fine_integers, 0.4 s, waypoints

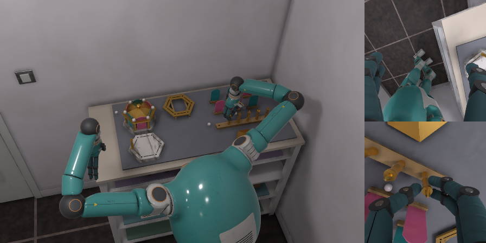R 374 -425 91, -1 5 -100, -16 99 5, 10, tips 0 -14 144, 12 13 146, -12 13 146. L 355 340 287, 0 1 -100, 73 -69 -1, 126, tips 0 75 145, 12 -74 147, -12 -74 147. Base. Camera -631 598 1682, 53 -37 -76, -56 -83 1
37390,-42481,9101,2466,-31289,-826,1020,0,-1449,14418,1152,1258,14593,-1151,1304,14562,35466,33965,28690,-28799,-12390,9,12610,0,7515,14544,1151,-7404,14655,-1152,-7405,14655,0,0,0

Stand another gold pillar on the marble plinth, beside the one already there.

37391,-42482,8901,2468,-31300,-817,0,0,-725,14239,1151,555,14424,-1152,721,14391,35463,33973,28688,-28800,-12392,8,12610,0,7515,14544,1151,-7404,14655,-1152,-7405,14655,-23,10,-2
